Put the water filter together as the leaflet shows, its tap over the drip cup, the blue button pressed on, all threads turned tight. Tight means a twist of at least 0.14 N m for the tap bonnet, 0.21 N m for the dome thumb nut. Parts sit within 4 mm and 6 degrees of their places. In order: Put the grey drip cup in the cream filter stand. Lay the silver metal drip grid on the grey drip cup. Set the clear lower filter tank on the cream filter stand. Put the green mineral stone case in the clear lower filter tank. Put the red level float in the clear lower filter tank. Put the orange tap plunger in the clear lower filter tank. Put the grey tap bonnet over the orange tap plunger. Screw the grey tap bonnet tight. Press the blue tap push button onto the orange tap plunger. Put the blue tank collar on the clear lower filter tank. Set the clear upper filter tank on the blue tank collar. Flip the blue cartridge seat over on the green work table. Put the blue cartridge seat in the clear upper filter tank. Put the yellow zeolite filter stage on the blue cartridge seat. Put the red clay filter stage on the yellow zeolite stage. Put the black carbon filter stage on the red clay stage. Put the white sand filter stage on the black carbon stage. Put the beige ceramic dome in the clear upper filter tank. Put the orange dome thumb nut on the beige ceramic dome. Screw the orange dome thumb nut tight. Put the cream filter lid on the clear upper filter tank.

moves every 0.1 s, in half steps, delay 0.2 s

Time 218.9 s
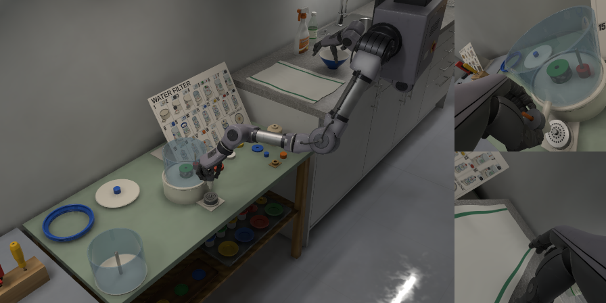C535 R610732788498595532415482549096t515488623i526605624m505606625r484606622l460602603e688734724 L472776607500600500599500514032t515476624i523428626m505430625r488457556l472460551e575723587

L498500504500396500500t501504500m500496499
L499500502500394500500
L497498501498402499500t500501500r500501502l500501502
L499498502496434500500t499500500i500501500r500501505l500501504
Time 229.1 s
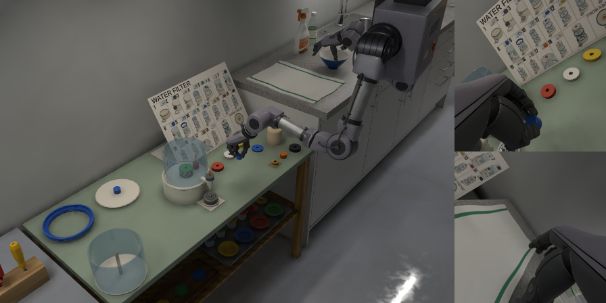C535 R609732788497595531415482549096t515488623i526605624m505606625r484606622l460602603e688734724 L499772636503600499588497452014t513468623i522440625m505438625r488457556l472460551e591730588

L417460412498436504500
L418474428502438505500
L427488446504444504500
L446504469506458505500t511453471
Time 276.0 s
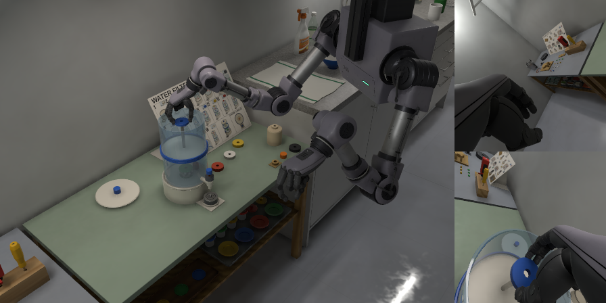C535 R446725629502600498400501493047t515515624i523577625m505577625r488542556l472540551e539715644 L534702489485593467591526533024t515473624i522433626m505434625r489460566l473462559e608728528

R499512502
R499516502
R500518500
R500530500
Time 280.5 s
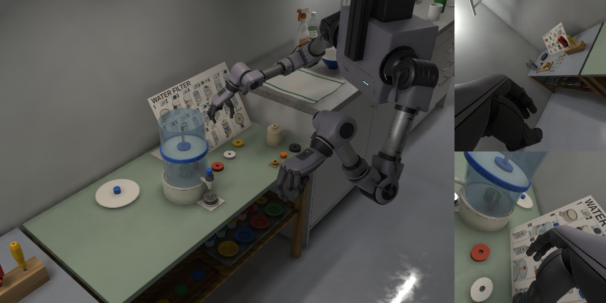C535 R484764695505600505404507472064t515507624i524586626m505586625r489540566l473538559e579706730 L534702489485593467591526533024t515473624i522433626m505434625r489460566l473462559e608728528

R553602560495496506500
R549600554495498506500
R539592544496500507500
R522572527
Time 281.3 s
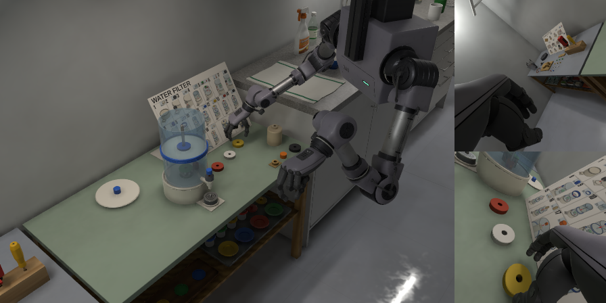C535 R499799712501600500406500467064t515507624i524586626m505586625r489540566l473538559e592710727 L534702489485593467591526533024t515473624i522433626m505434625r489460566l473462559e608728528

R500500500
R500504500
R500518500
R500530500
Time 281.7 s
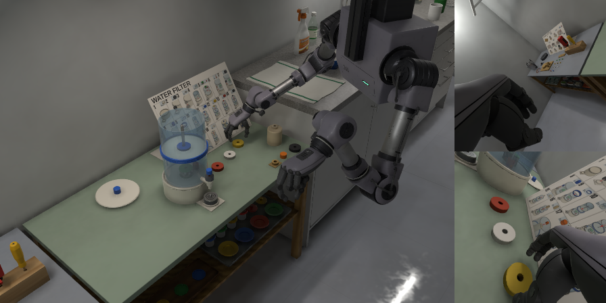C535 R499799712500600500406500467064t515507624i524586626m505586625r489540566l473538559e593711726 L534702489485593467591526533024t515473624i522433626m505434625r489460566l473462559e608728528

R500534500
R500526500
R499516502
hold
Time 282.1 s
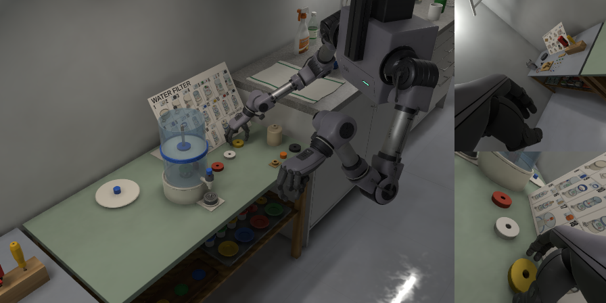C535 R499805712500600500406500467064t515507624i524586626m505586625r489540566l473538559e592714723 L534702489485593467591526533024t515473624i522433626m505434625r489460566l473462559e608728528

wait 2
R500500500t500504500i500497500m500497500
R500502500t500505500i500496500m500495500
Rt500505500i500496500m500495500
Rt500505500i500495500m500495500
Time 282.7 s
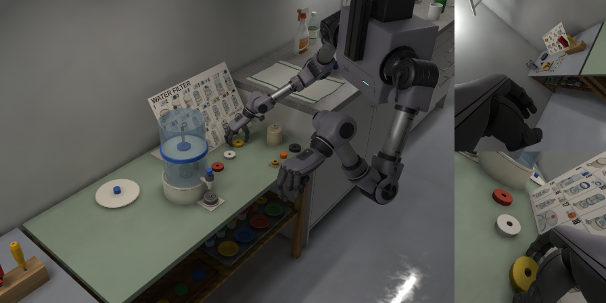C535 R499806713500600500406500467063t515508624i524586626m505586625r489540566l473538559e591716721 L534702489485593467591526533024t515473624i522433626m505434625r489460566l473462559e608728528

Rt501505500i500498500m500498500
Rt502521497i499490499m500490498r500501498l500500498
Rt503534492i499483497m500484496r500500497
Rm500484496l500500497
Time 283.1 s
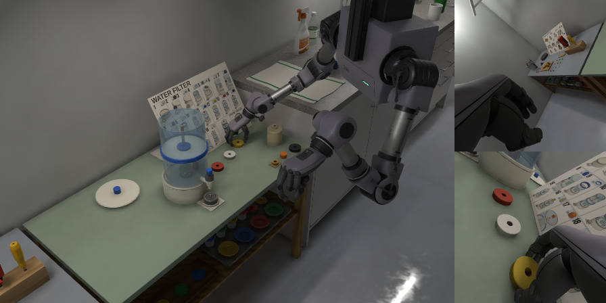C535 R499807713500600500406500467052t515513624i524580626m505580625r489540566l473538559e591716721 L534702489485593467591526533024t515473624i522433626m505434625r489460566l473462559e608728528

R499494497t501526494i499484497m500485496r500500497
R495462493499500497500t502524495i499486498m500487497r500500497l500500498
R487424485499498497500t502523495i499487498l500500498
R474398471502496496500t503522495m500488497r500500497l500500498
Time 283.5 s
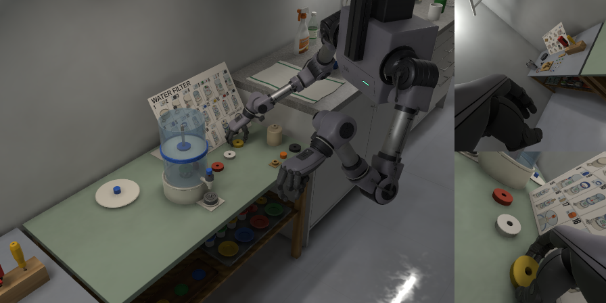C535 R499806712500600500406500467047t515517624i523579625m505579625r489540563l473538556e591716721 L534702489485593467591526533024t515473624i522433626m505434625r489460566l473462559e608728528

R463390453503494495500t502522496i499488499l500501498
R452390440503494495500t502521496m500489498r500501497l500501498
R448392438503494495500i499489499l500501498
R449392437504496497500r500501498l500501498
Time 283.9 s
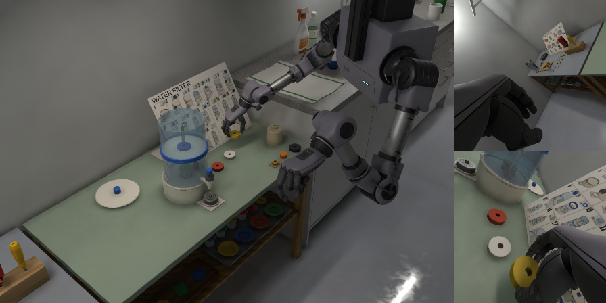C535 R495788707502600501407503465048t514516624i523579625m505578625r489540559l473538554e589707730 L534702489485593467591526533024t515473624i522433626m505434625r489460566l473462559e608728528

R450392435
R452396434501500503500
R452394434500502504500t502520496r500502499l500501499
R454396435499504506500
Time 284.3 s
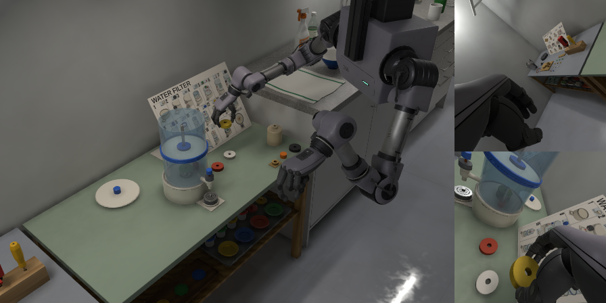C535 R484765694504600504408505462048t514516624i523579626m505578625r488541557l472539551e580704731 L534702489485593467591526533024t515473624i522433626m505434625r489460566l473462559e608728529

R454394435498504508500
R457396434496504507500
R456396431496506507500
R456400427495506506500
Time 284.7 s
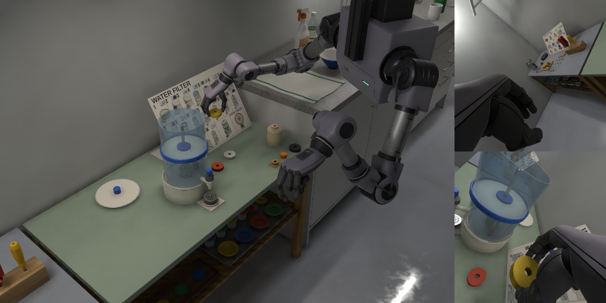C535 R475744680500600503407501464048t514516624i523579626m505578625r488543556l472540551e569710723 L534702489485593467591526533024t515473624i522433626m505434625r489460566l473462559e608728529

R453406423493506505500
R450416417492504503500
R447432409494504499500
R441456399495502497500
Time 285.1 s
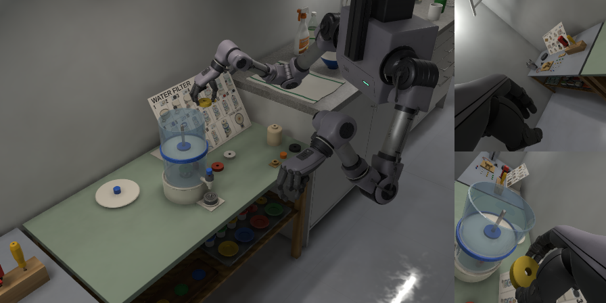C535 R465723665495600499405495468048t514516624i523579626m505578625r488543556l472540551e554719701 L534702489485593467591526533024t515473624i522433626m505434625r489460566l473462559e608728529

R437480393496500494500
R443504398501498494500
R452520407505496494500
R469532431506496496500
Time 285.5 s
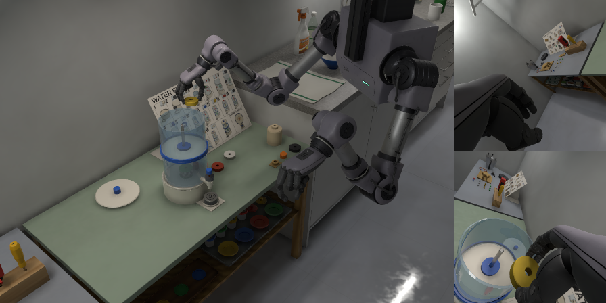C535 R453713645498600495405496470048t514516624i523579626m505578625r488543556l472540551e538717668 L534702489485593467591526533024t515473624i522433626m505434625r489460566l473462559e608728529

R483538458
R493546483
R497548496502500501500
R500534500
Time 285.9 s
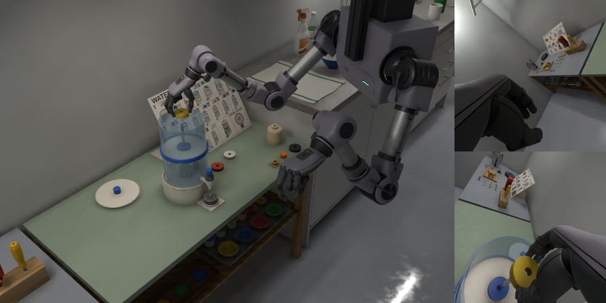C535 R446718630501600498405501467048t514516624i523579626m505578625r488543556l472540551e535713650 L534702489485593467591526533024t515473624i522433626m505434625r489460566l473462559e608728529

hold
R499500502
hold
hold
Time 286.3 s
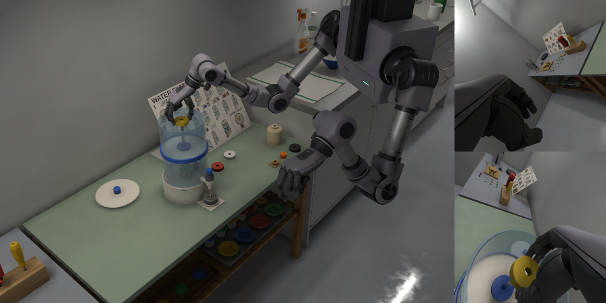C535 R446724630501600498405501467048t514516624i523579626m505578625r488543556l472540551e537715650 L534702489485593467591526533024t515473624i522433626m505434625r489460566l473462559e608728528

hold
R500508500498500499500
R500516500
R500518500498500499500
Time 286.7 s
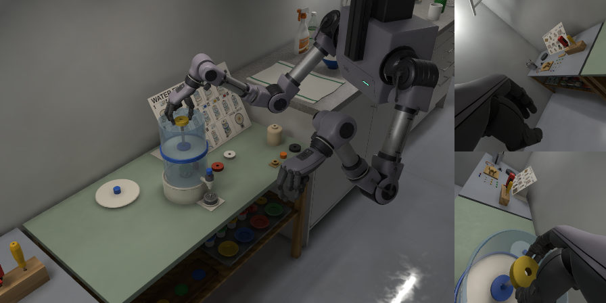C535 R446724630501600498405500467048t514516624i523579626m505578625r488543556l472540551e537715650 L534702489485593467591526533024t515473624i522433626m505434625r489460566l473462559e608728528

R500520500
R500540500
R500564500
R501582498t503520496
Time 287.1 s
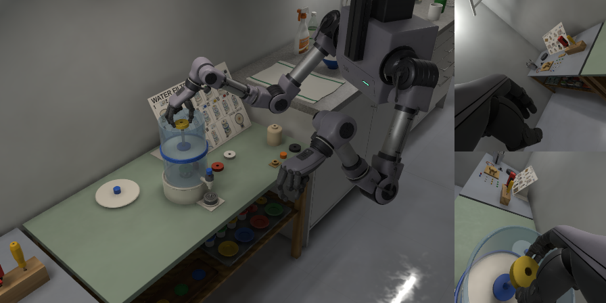C535 R446728630501600497405500467048t514516624i523579626m505578625r488543556l472540551e538716651 L534702489485593467591526533024t515473624i522433626m505434625r489460566l473462559e608728528

R500588500
R500578500
R500556500
R500530500
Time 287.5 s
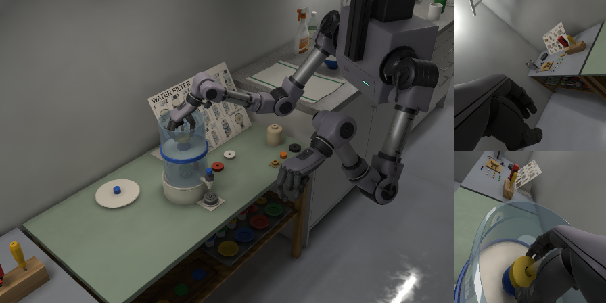C535 R446745630502600497405501467048t515516624i523579626m505578625r488543556l472540551e543720652 L534702489485593467591526533024t515473624i522433626m505434625r489460566l473462559e608728528

hold
hold
hold
hold
Rt501512499i500494500m500494499
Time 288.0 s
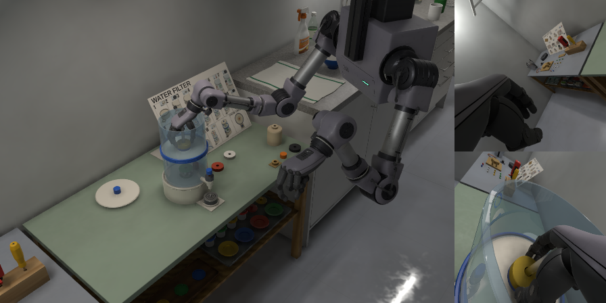C535 R446750630501600497405500467049t515515624i523579626m505578625r488543556l472540551e545722653 L534702489485593467591526533024t515473624i522433626m505434625r489460566l473462559e608728528

R500500500t500501500i500499500m500499500
R500498500t500499500i500501500m500501500
hold
R500496500t500500499i500501500m500501500
R500486500t500499500i500501500m500501500
R500458500t500496500i500505500m500505500
R500426500t500493500i501507500m500507500r500498504l500498504
R498398499t500495500i500505500r500497506l501497505
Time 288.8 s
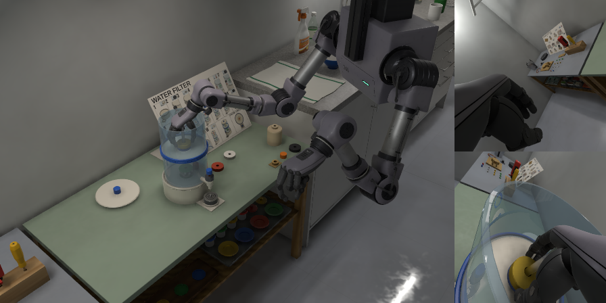C535 R446749630502600497405501467053t515513624i524581626m505580625r488543556l472540551e544721653 L534702489485593467591526533024t515473624i522433626m505434625r489460566l473462559e608728528

R498384499i500501500r500498507l501498506
R500392500r500499506l500499505
R502412505502500496500
R513424524504502491500r500500503l500500502
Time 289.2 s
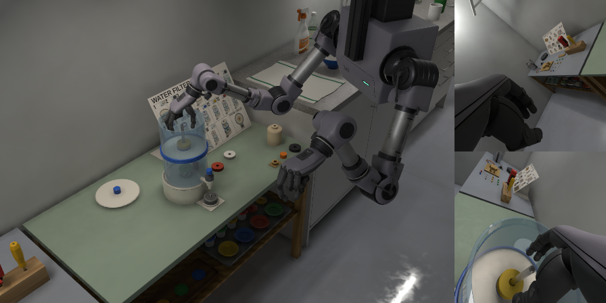C535 R446730630501600497405500468065t515507624i524587626m505587625r489540561l473538555e539717651 L534702489485593467591526533024t515473624i522433626m505434625r489460566l473462559e608728528

R523434547505506485500l500500501
R531452576506514483500r500500501
R532468598505522485500
R518498612502528501500m500499500
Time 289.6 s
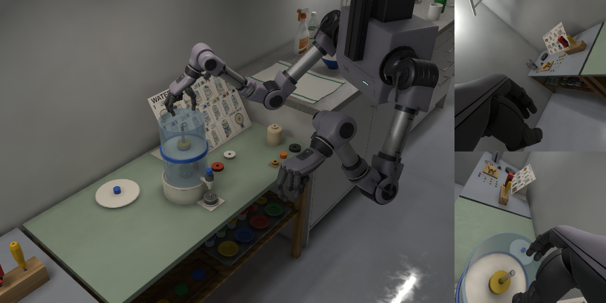C535 R448714635506600499405506469065t515507624i524586626m505587625r489540566l473537559e533712652 L534702489485593467591526533024t515473624i522433626m505434625r489460566l473462559e608728528

R503524611496530521500
R500550594493520532500
R506568572495508533500
R521592548500492522500
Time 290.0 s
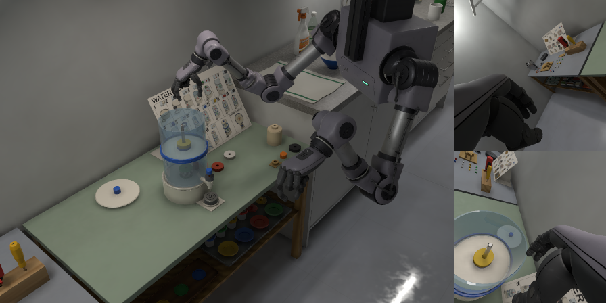C535 R452712656505600499401505487064t515507624i524586626m505586625r489540566l473537559e535715671 L534702489485593467591526533024t515473624i522433626m505434625r489460566l473462559e608728528

R532610529506480510500
R539620520510478498500
R542622514511478492500
R544624506508482488500
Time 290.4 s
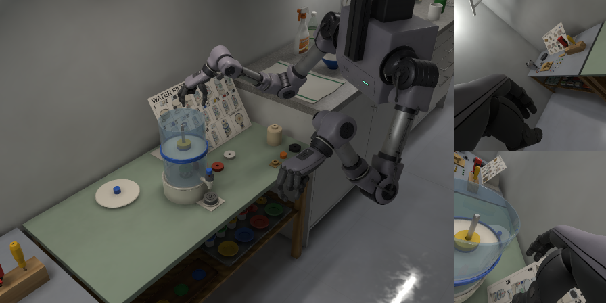C535 R455730667489599498402489484064t515507624i524586626m505586625r489540566l473537559e553723692 L534702489485593467591526533024t515473624i522433626m505434625r489460566l473462559e608728528

R544622502505484489500
R544622497502488492500
R543624495499492493500
R540622491
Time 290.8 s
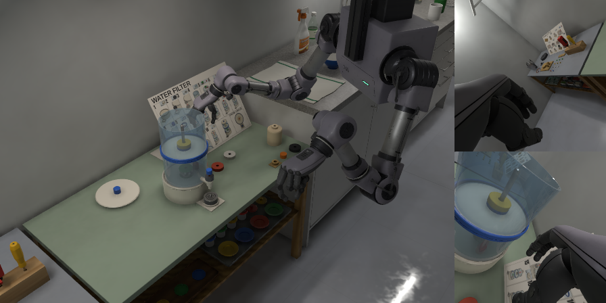C535 R464755669496600503404497471064t515507624i524586626m505586625r489540566l473537559e565727694 L534702489485593467591526533024t515473624i522433626m505434625r489460566l473462559e608728528

R537622489495498497500
R531616491495500497500
R523604494
R512580495
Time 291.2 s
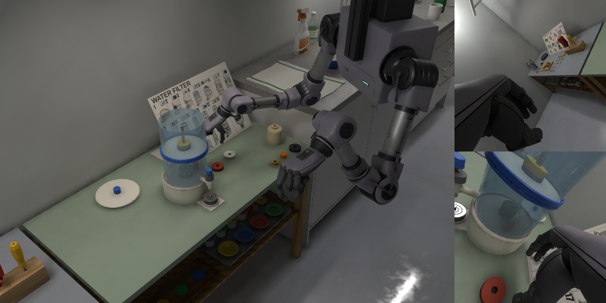C535 R473781667500600502406500467064t515507624i524586626m505586625r489540566l473537559e575731690 L534702489485593467591526533024t515473624i522433626m505434625r489460566l473462559e608728528

R506560496
R500532500499500502500
R500510500
hold
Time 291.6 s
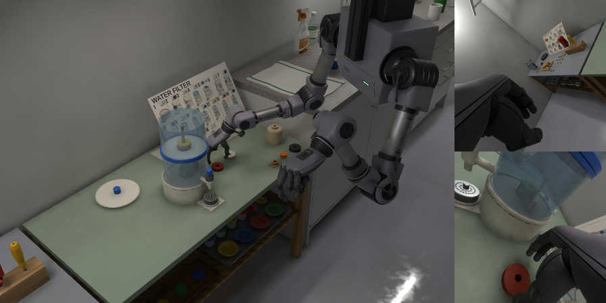C535 R476799666500600500406501467064t515507624i524586626m505586625r489540566l473537559e577733684 L534702489485593467591526533024t515473624i522433626m505434625r489460566l473462559e608728528

hold
R500516500
R498530499
R498534499
